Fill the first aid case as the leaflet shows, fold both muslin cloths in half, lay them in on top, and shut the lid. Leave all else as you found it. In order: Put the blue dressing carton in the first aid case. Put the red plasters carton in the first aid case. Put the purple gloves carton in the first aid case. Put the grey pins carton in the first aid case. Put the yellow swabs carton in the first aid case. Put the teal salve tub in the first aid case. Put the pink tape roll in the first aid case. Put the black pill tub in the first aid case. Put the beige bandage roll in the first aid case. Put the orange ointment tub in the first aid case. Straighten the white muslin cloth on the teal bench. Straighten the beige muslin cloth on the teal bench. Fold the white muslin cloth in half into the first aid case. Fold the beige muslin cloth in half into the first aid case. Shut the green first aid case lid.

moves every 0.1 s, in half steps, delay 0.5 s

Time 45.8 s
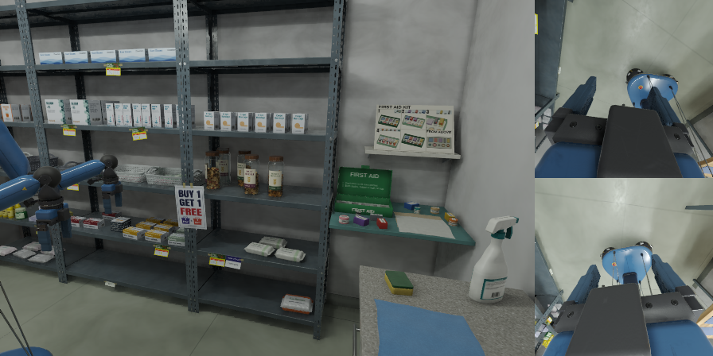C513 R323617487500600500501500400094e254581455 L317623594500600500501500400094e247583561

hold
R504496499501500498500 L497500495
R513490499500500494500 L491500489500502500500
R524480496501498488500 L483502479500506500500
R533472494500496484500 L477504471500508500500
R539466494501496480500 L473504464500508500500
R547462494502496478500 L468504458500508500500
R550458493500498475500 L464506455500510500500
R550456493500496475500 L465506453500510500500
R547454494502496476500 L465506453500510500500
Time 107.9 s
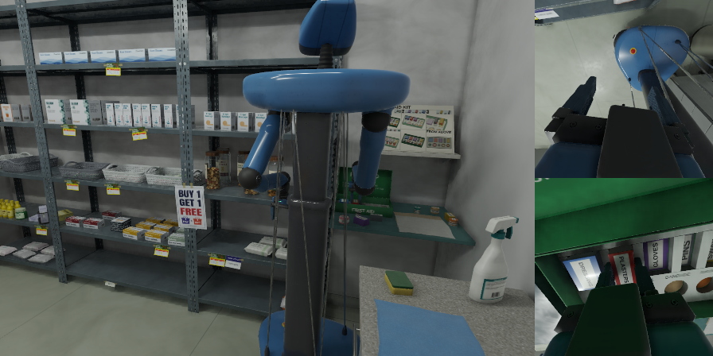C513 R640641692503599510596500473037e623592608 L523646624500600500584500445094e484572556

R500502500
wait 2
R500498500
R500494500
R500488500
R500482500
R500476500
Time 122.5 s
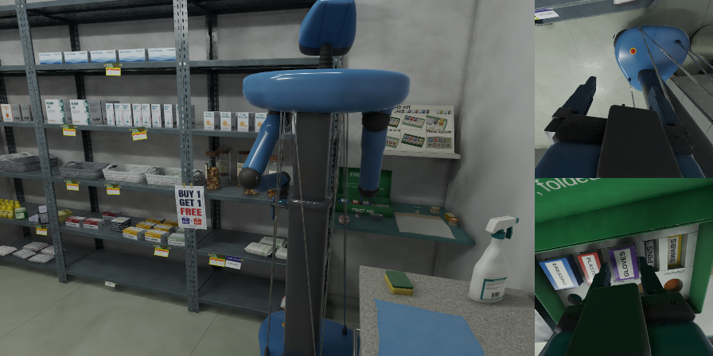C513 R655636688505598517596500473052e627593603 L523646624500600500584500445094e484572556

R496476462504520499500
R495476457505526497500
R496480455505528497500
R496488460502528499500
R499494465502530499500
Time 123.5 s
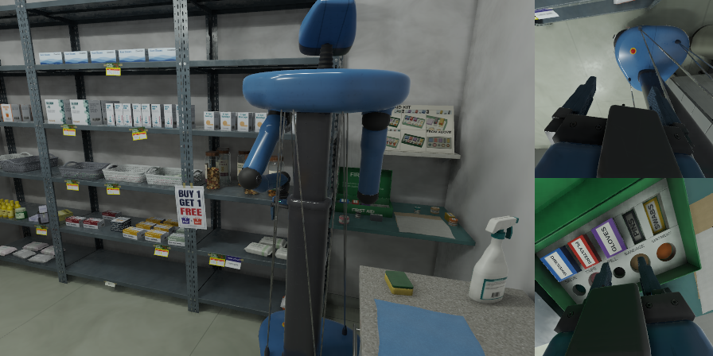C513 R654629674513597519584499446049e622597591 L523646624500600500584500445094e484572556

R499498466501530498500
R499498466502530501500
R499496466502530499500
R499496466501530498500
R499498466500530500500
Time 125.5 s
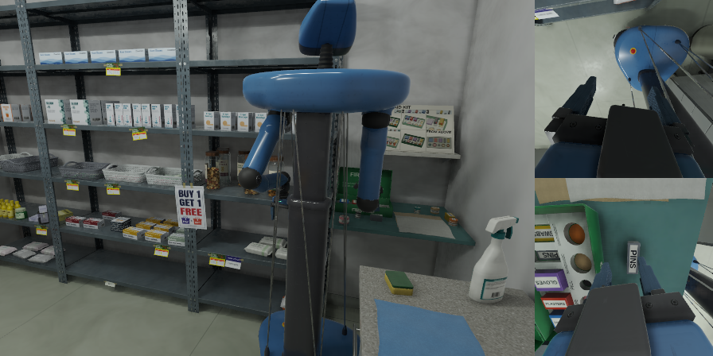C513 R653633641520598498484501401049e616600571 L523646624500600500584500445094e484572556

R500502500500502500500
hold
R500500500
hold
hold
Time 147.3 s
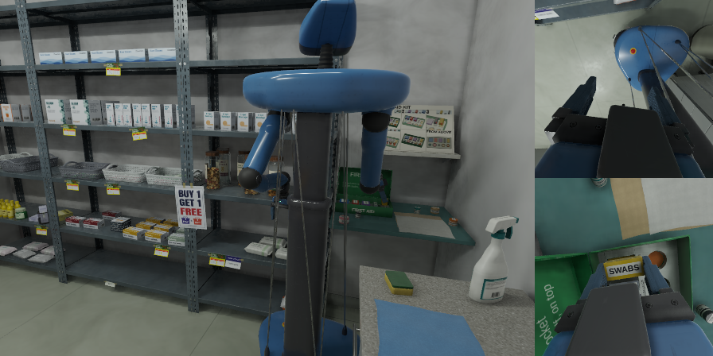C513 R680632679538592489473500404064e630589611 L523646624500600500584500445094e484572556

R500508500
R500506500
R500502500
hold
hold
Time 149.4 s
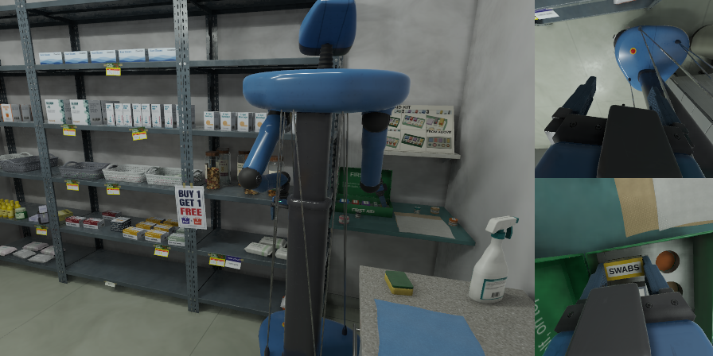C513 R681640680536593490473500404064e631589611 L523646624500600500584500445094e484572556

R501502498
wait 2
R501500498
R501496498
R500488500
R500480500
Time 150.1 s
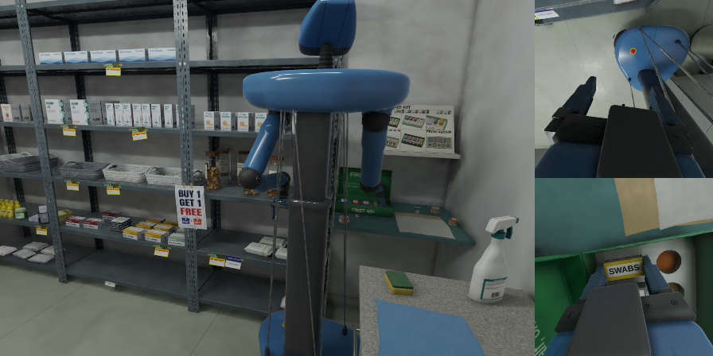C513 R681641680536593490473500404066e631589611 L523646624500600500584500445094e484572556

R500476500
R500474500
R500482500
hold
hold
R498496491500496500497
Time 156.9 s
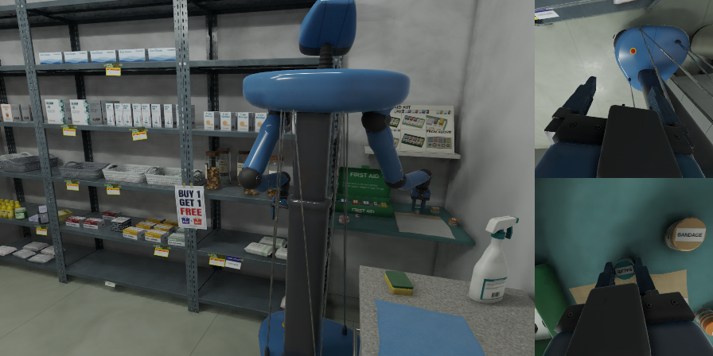C513 R727643672509595529595500469037e659581605 L523646624500600500584500445094e484572556

hold
hold
R500500500500500500497
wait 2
R497488497
R493476494
R488464491
R478458488
R463458482
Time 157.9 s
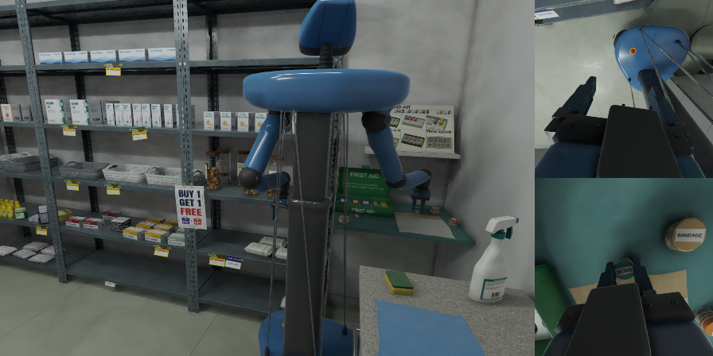C513 R727643672509595529595500469033e659581605 L523646624500600500584500445094e484572556

R450458476
R443462474
R438466475
R435472478
R432478484
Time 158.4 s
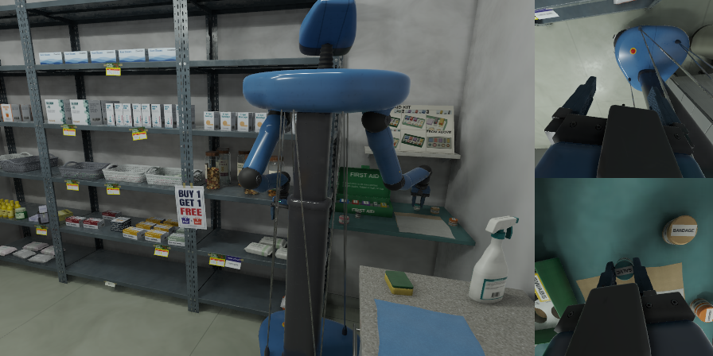C513 R724635670510595529595500469033e656584603 L523646624500600500584500445094e484572556

R427488493499498502500
R426494499
R425496502500498500500
R425498502500496500500
R424498504
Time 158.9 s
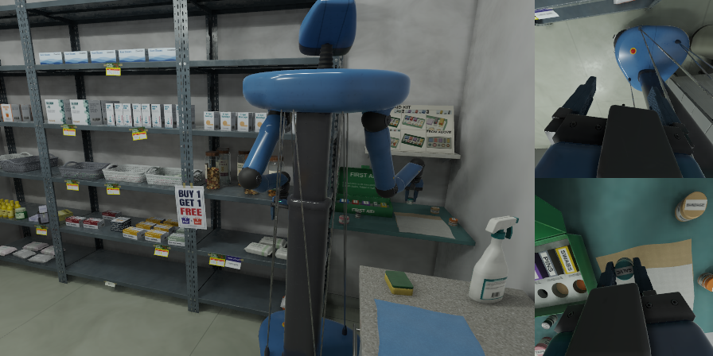C513 R710626664510595529595500469033e645591596 L523646624500600500584500445094e484572556

R425498511
R425500515
R427502516
R427502518
R427502518
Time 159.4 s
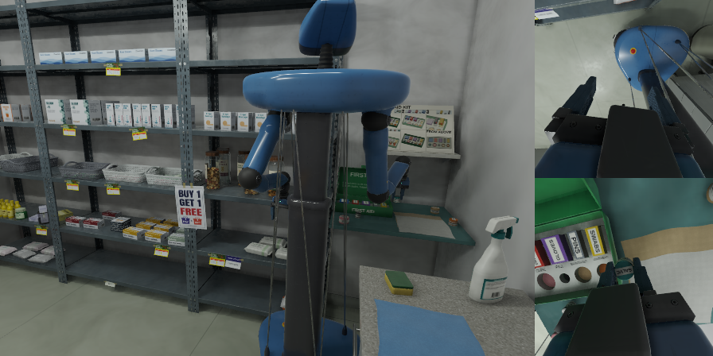C513 R688623663509595529596500471033e633596590 L523646624500600500584500445094e484572556

R427502518
R427502518
R427500518502498501500
R427500518
R427502518499498502500
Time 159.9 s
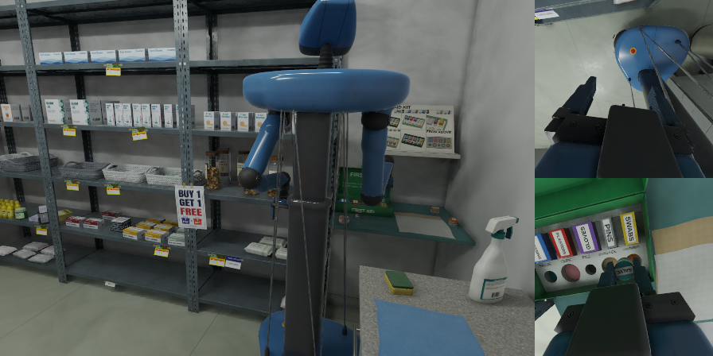C513 R668623667509595529596500471033e625598586 L523646624500600500584500445094e484572556

R427502518
R427502518
R427502518
R427506518
R429510516
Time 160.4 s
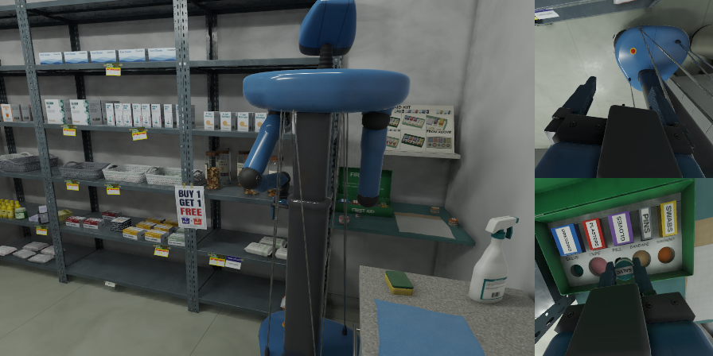C513 R647624672509595530596500472033e620599584 L523646624500600500584500445094e484572556

R441516511
R454522508
R472524505
R485522502
R494520498
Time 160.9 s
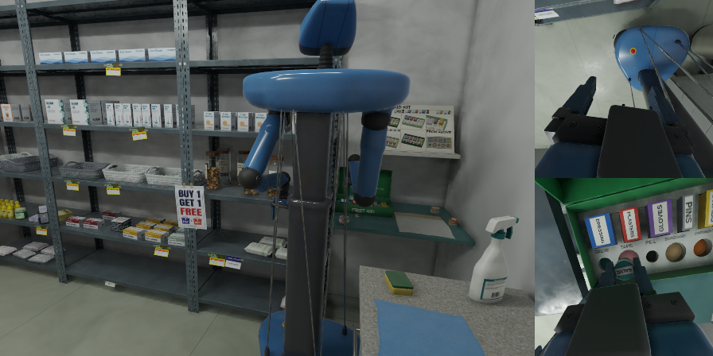C513 R627625676509595529596500472033e617599585 L523646624500600500584500445094e484572556

R498516499
R500514500
R500512500
R500512500
R500510500
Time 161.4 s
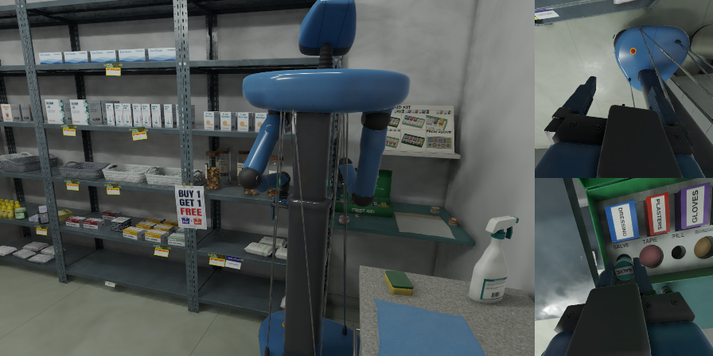C513 R616630679508595529596500472033e615599585 L523646624500600500584500445094e484572556

R500506500
R502502501
hold
R500500500
hold
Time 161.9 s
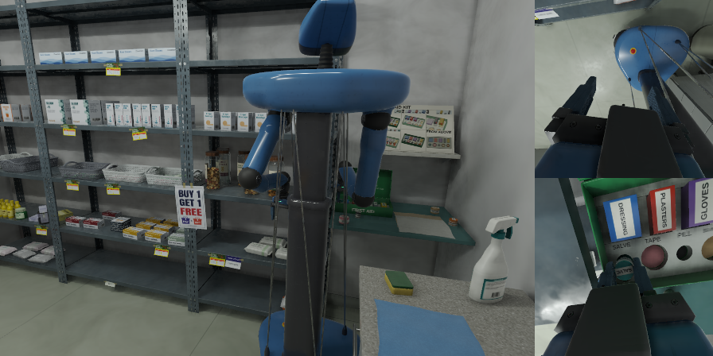C513 R616634679508595529596500472033e615599584 L523646624500600500584500445094e484572556

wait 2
R499502502
R499504502
R499506502
R500508500
R500510500
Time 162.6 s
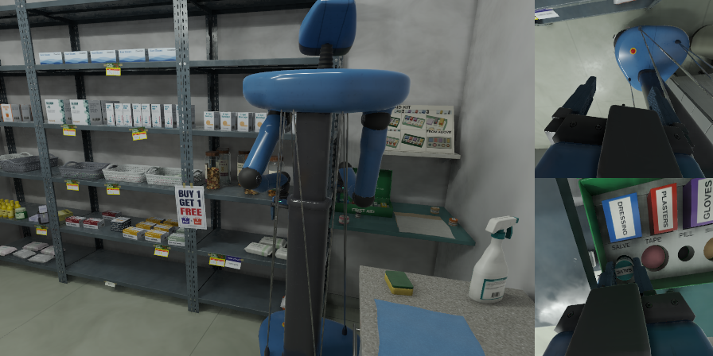C513 R616636679508595529596500472033e615599584 L523646624500600500584500445094e484572556

R500510500
R500510500
R500510500
R500512500
R500512500
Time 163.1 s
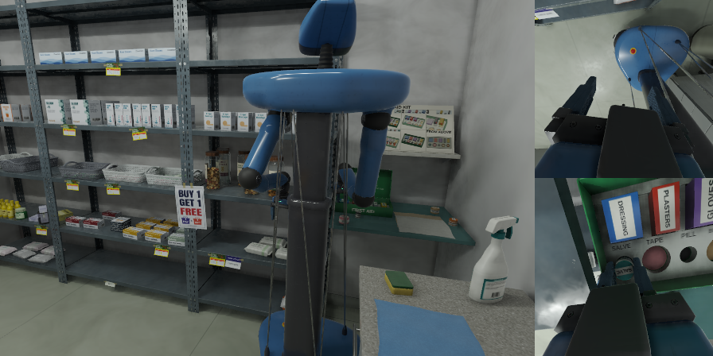C513 R616637679508595529596500472033e615599584 L523646624500600500584500445094e484572556

R500508500
hold
hold
R501500498501500498505
R501502498
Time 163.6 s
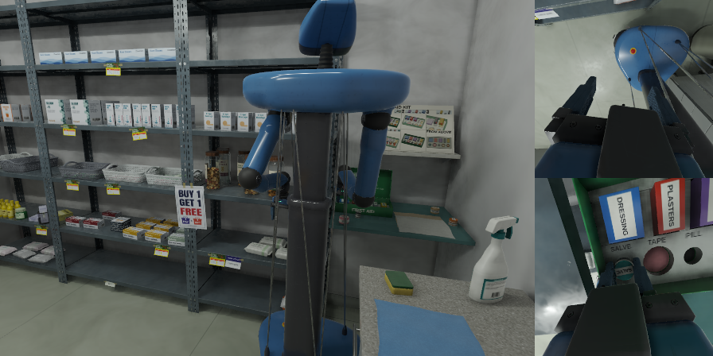C513 R616641679508595529596500472033e615599583 L523646624500600500584500445094e484572556

R501502498500500500500
hold
R500500500
R500496500
R500490500
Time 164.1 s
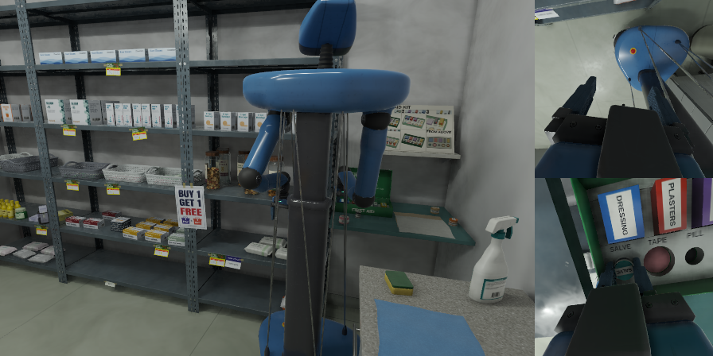C513 R616641679509595530596500472033e615599583 L523646624500600500584500445094e484572556

R500482500
R500474500
R500472500
R500482500
hold
hold
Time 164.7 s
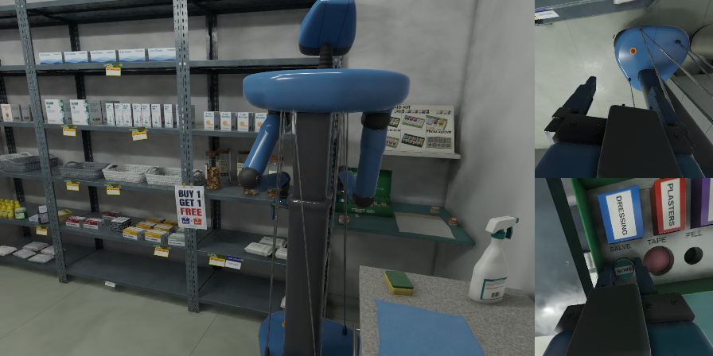C513 R616641679508595530596500472038e615599583 L523646624500600500584500445094e484572556

R502490499
R503480495
R505472489
R505470481498500501515
R503474466496500501500
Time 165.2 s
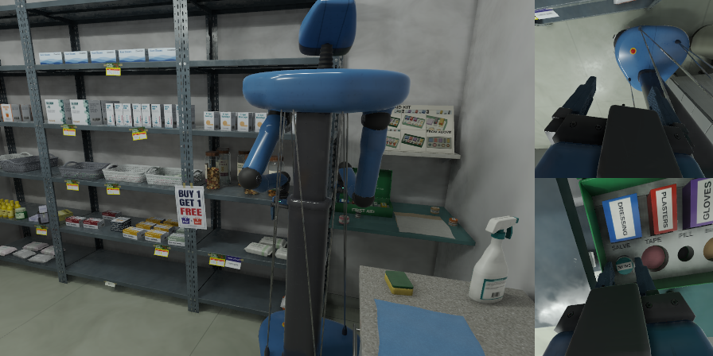C513 R616636679509595530596500473038e615599584 L523646624500600500584500445094e484572556

R499482450496500501530
R496490439493500502500
R495496434493500502529
R491500433493500502500
R489506435493500502500
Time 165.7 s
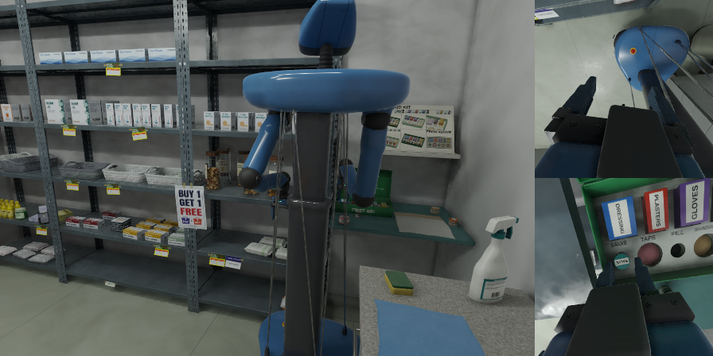C513 R617630676508595529596500473038e615599583 L523646624500600500584500445094e484572556

R486510436494500500500
R484514438494500500500
R484514438493500502500
R484514438493500502500
R484516438493500502500
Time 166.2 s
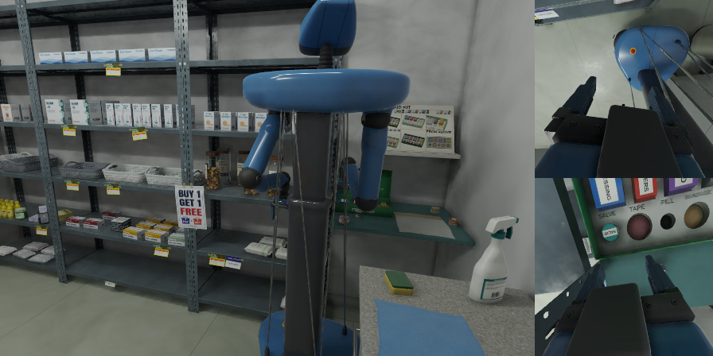C513 R616628660506597524596500473074e616600572 L523646624500600500584500445094e484572556

R484516438
R484512444496500501500
R486510451494500500500
R491510462496500501500
R494506476498500501500
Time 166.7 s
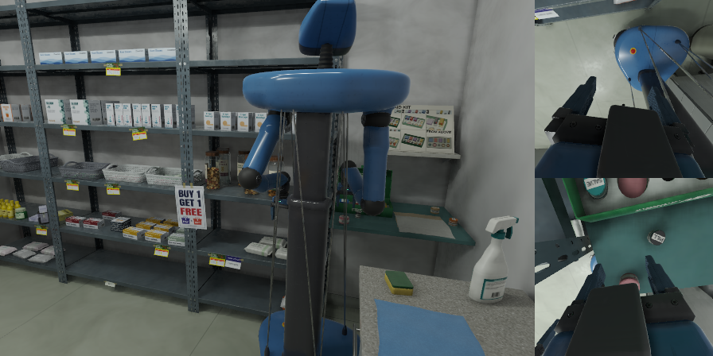C513 R611631642505598518596500473074e617599556 L523646624500600500584500445094e484572556

R497502489
hold
hold
hold
R498504499
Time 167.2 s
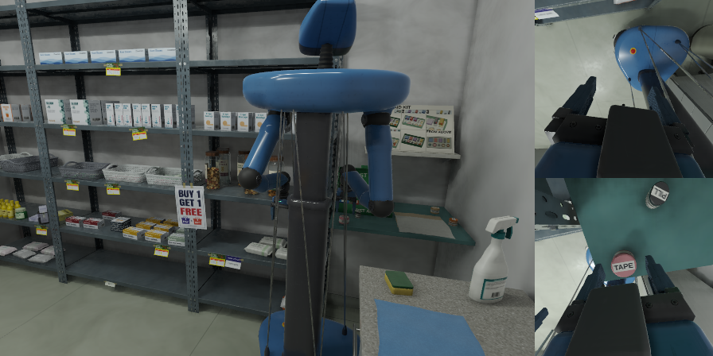C513 R608634629505599514596499472074e621596544 L523646624500600500584500445094e484572556

R496508501499498502500
R496508501
R498508501
R498514499
R498522499
R500522500
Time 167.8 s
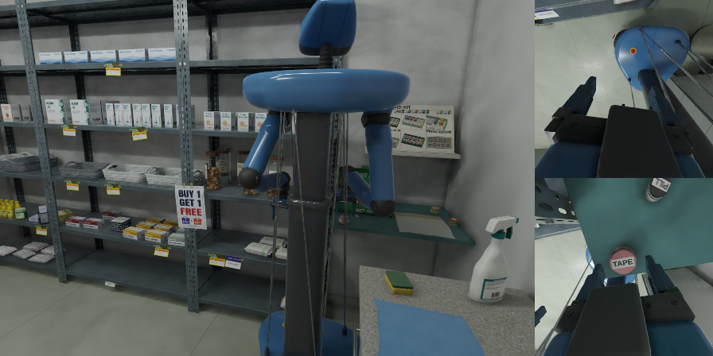C513 R607636627504599514596500473074e622595543 L523646624500600500584500445094e484572556

R500518500
R500514500
R500510500
hold
hold
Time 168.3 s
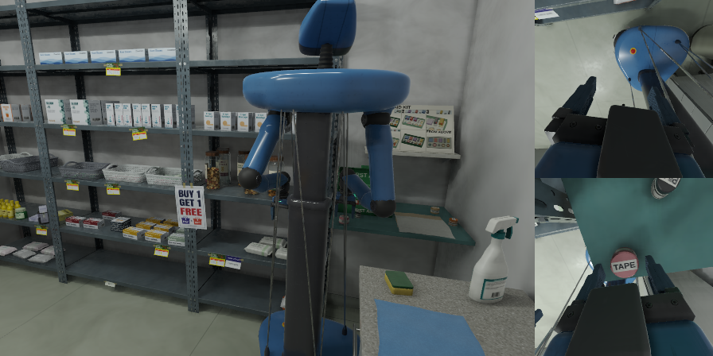C513 R606640627503599513596500473074e622595542 L523646624500600500584500445094e484572556

R500500500500500500497
hold
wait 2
R500500500500500500497
hold
R501500498500500500497
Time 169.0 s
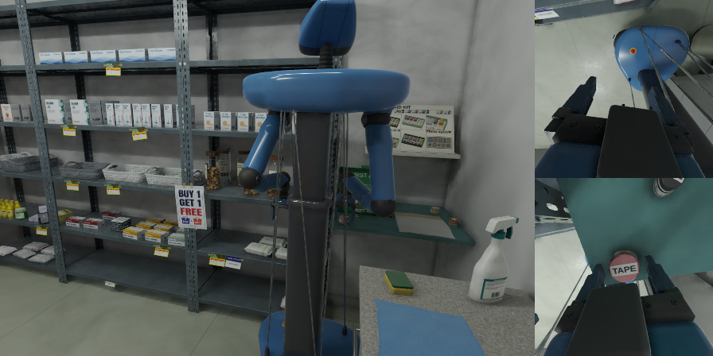C513 R606643627503599513596501473074e622595542 L523646624500600500584500445094e484572556

hold
R500498500500500500497
hold
R500500500500500500497
hold
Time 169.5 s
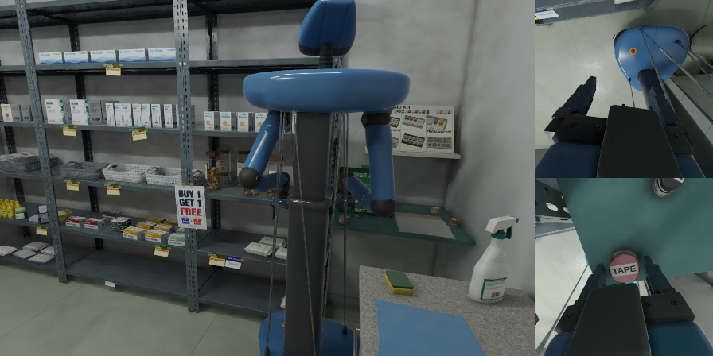C513 R606643627503599513596501473068e622595542 L523646624500600500584500445094e484572556

R500500500500500500497
hold
R500500500500500500497
hold
R500500500500500500497
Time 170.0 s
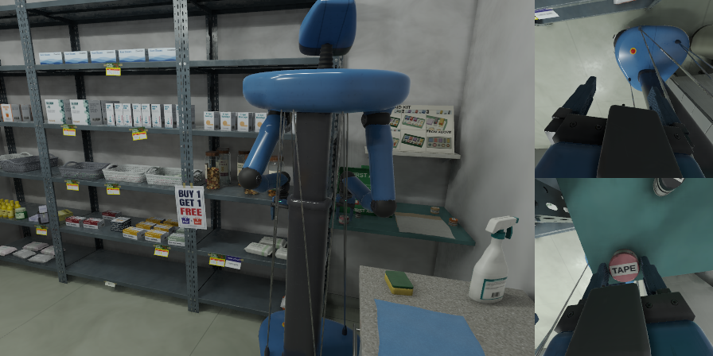C513 R606643627503599513596501473059e622595542 L523646624500600500584500445094e484572556

hold
R500498500500500500497
hold
R500500500500500500497
R500500500500500500497
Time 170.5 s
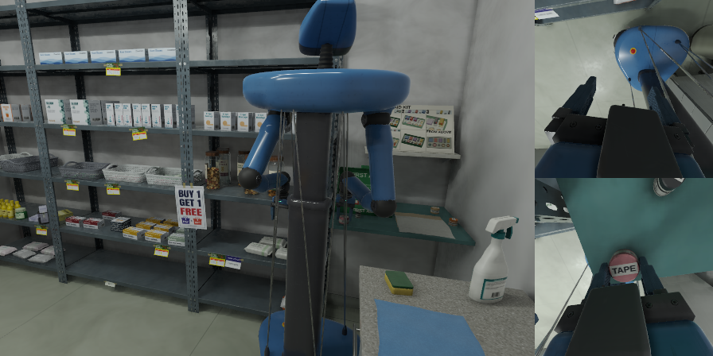C513 R606643627503599513596501473053e622595541 L523646624500600500584500445094e484572556

R500500500500500500497
R500500500500500500497
hold
R500498500500500500497
R501488502
R503474503502500499500
R504460507504500499500
R508452515507502498500
R516450531509502496500
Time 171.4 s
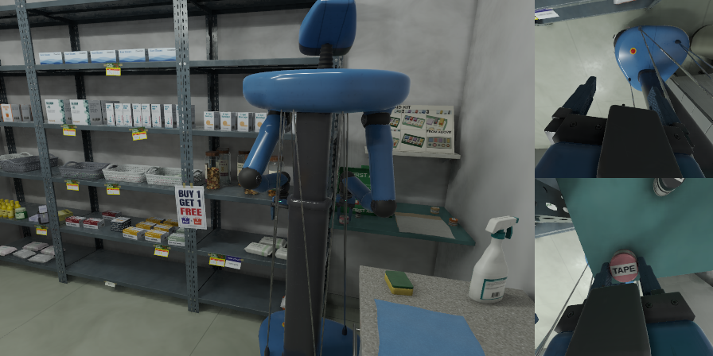C513 R606643627503599513596501473048e622595542 L523646624500600500584500445094e484572556

R522452547511500497500
R528456557511500497500
R531462562511500497500
R532470565509500496500
R532480567507500498500
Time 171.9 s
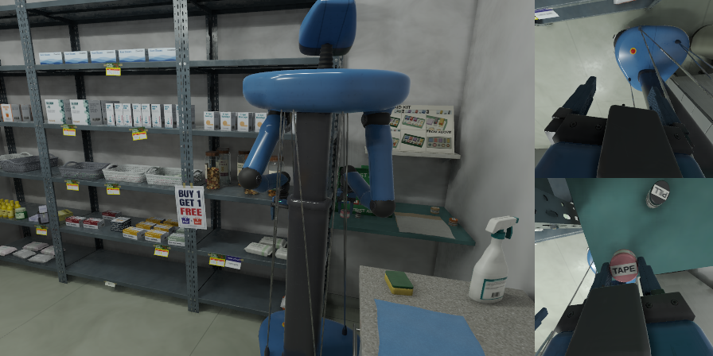C513 R608633629505598518596500473048e622595543 L523646624500600500584500445094e484572556

R534490567502500499500
R536496568
R535498570498500499500
R533500569
R534506567498500501500
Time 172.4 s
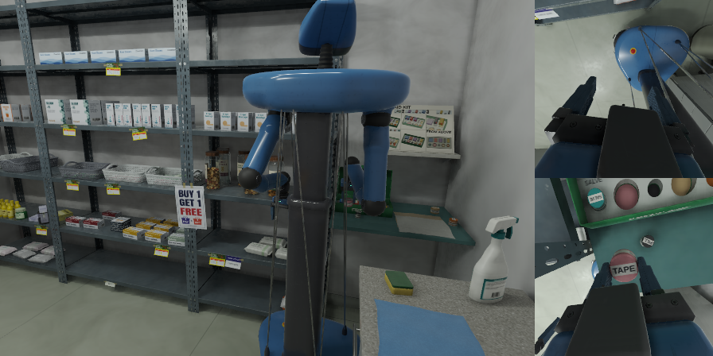C513 R616623646507596527596501473048e617599555 L523646624500600500584500445094e484572556

R531512560496500501500
R525522546491502502500
R515530529489500503500
R507530512491500502500
R501526502493500502500
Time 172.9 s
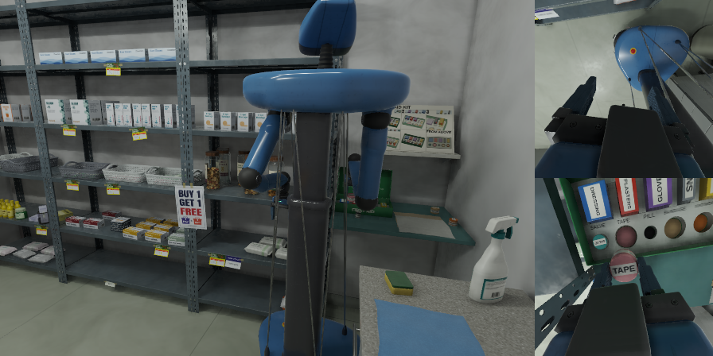C513 R625622663507596526596500473048e616600575 L523646624500600500584500445094e484572556

R498522499493500502500
R500516500496500501500
R500514500496500501500
R500512500
R501512502
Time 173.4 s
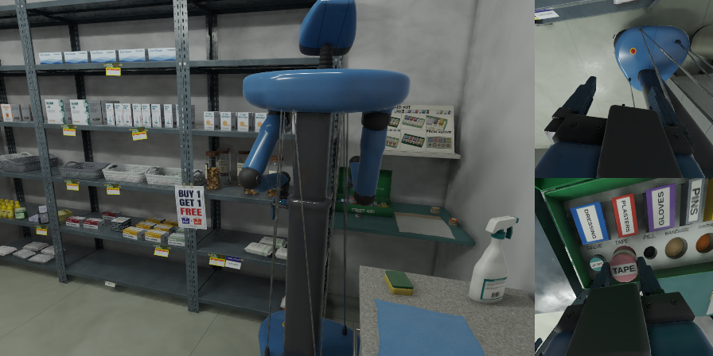C513 R631630674505598518596500473048e618598588 L523646624500600500584500445094e484572556

R500510500
R500506500
hold
R500500500
hold
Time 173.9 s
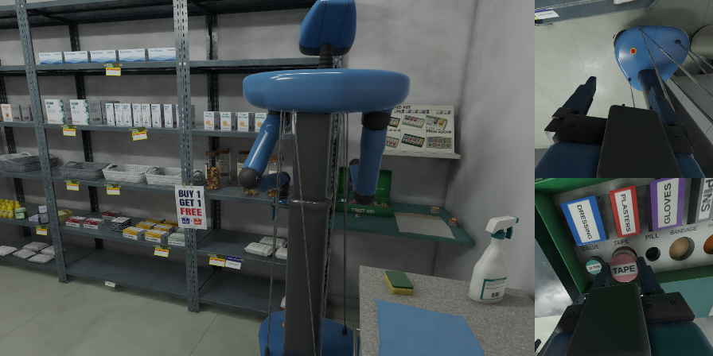C513 R631634674503599514596500473048e618598590 L523646624500600500584500445094e484572556

hold
R500502500
R501504498
R501506498
R501508498
R500510500
R500510500
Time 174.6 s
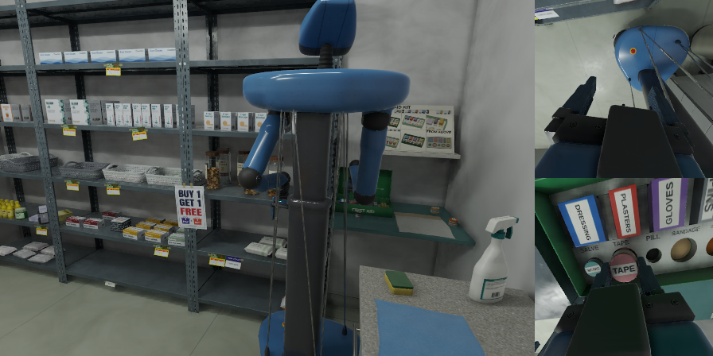C513 R631636674504599514596500473048e618598589 L523646624500600500584500445094e484572556

R500510500
R501510498
R501512498
R500512500
R500510500
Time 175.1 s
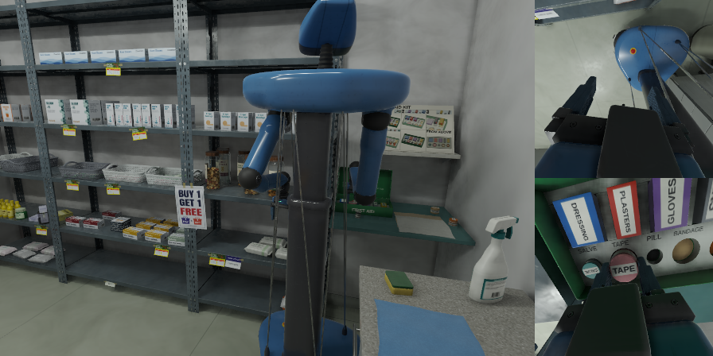C513 R631638674504599514596500473048e618598589 L523646624500600500584500445094e484572556

hold
R500502500
hold
hold
R500500500500500500508
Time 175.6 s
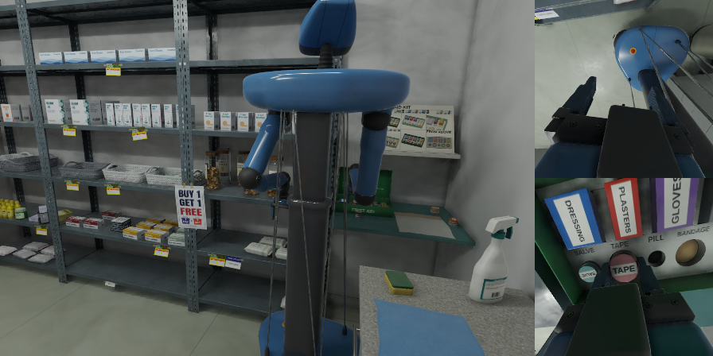C513 R631641674504599514596500473048e618598588 L523646624500600500584500445094e484572556

R500502500
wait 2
R500498500
R500494500
R500488500
R500482500
R500476500
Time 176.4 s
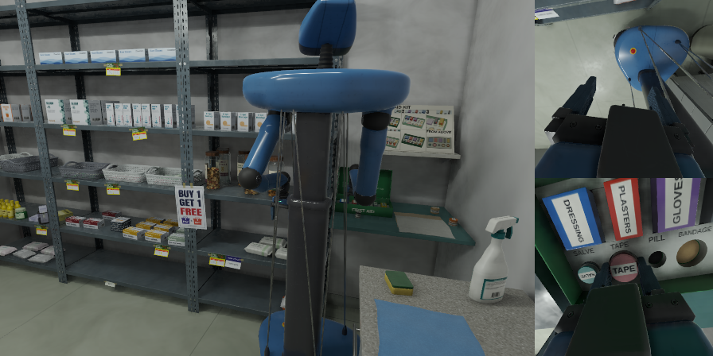C513 R631642674503599514596500473055e618598588 L523646624500600500584500445094e484572556

R500474500
R500482500
hold
hold
hold
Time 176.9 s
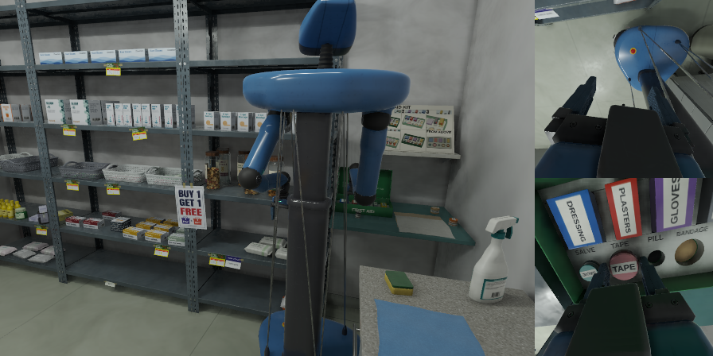C513 R631640674504599514596500473056e618598588 L523646624500600500584500445094e484572556

R501490498502504499500
R502478494504506499500
R501472488507510498500
R501472480507516496497
R503476468507520498500
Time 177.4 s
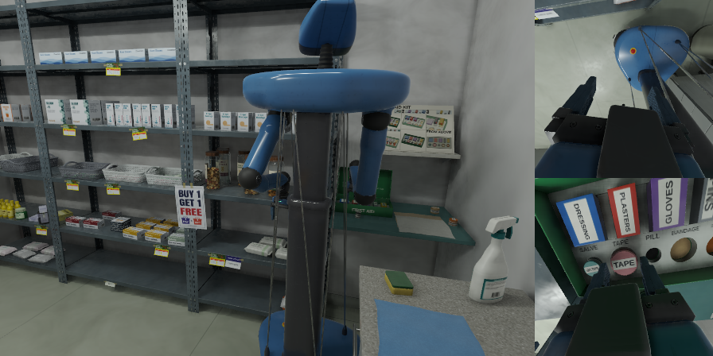C513 R631636674504599514596500473056e618598589 L523646624500600500584500445094e484572556

R503484457505524497500
R501492451503528497500
R500498446502528499497
R502506447500528500500
R502512447500528500500
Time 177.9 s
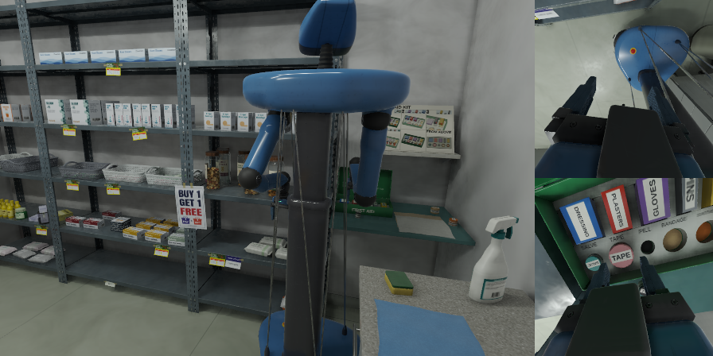C513 R631630671507598518594500465056e618599585 L523646624500600500584500445094e484572556

R501520451498524499500
R501526459498520501500
R500524469497516503500
R499518479498512501500
R501508490
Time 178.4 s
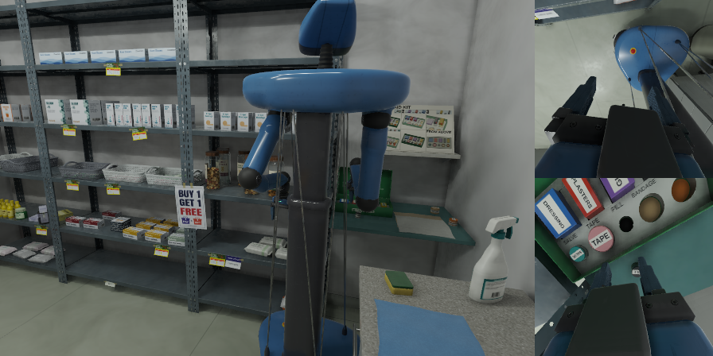C513 R632629656514597518580500440050e616600572 L523646624500600500584500445094e484572556

hold
R500500500
hold
hold
R500504500
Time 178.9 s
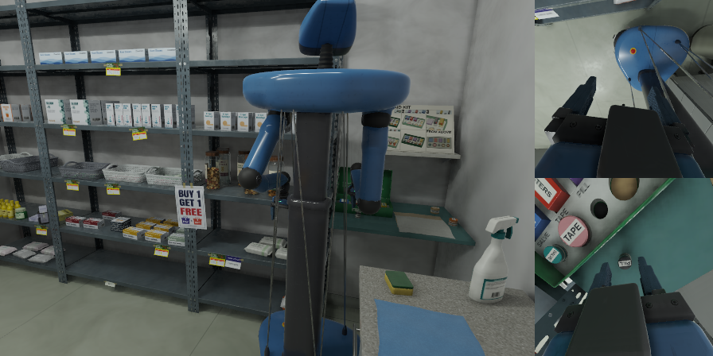C513 R632635647515598514570500428050e615600563 L523646624500600500584500445094e484572556

R500508500
R500508500499500502500
R499508502
R499516502502500501500
R500522500
R501522498
R500518500
R500514500
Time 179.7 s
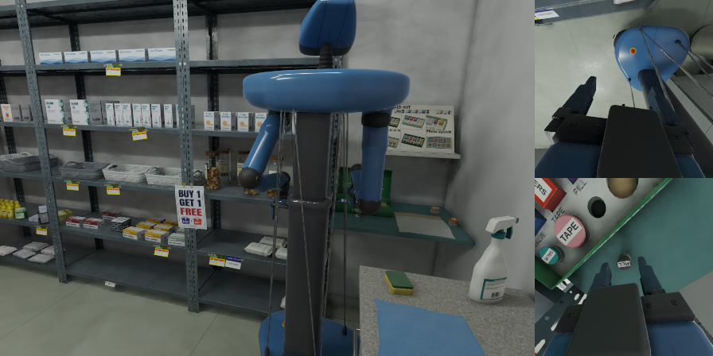C513 R632636647515598514570500428050e615600562 L523646624500600500584500445094e484572556

R500510500
hold
hold
R500500500500500500497
hold
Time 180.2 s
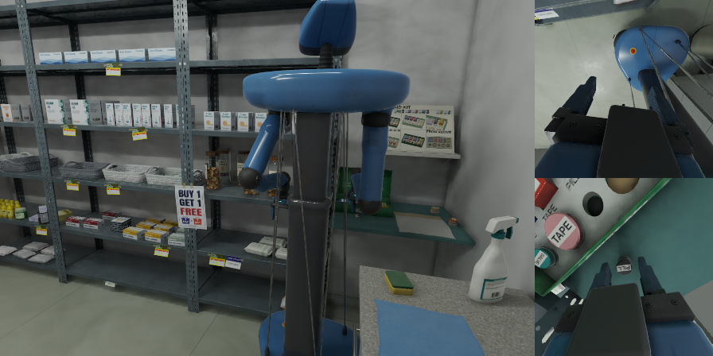C513 R632641647515598515570500428050e615599561 L523646624500600500584500445094e484572556

hold
R500498500500500500497
hold
R500500500500500500497
hold
R500500500500500500497
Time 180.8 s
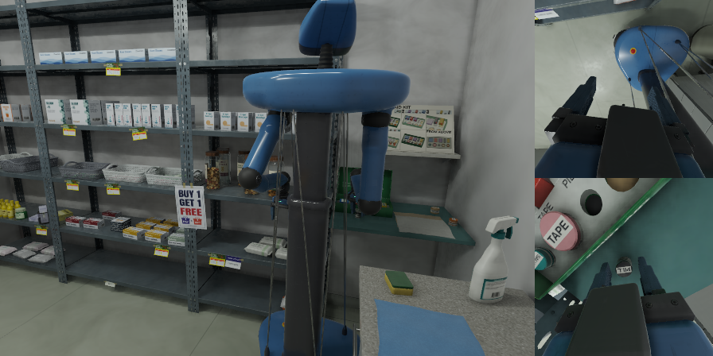C513 R632643647514598515570500428047e615599560 L523646624500600500584500445094e484572556

hold
R500498500500500500497
hold
R500500500500500500497
hold
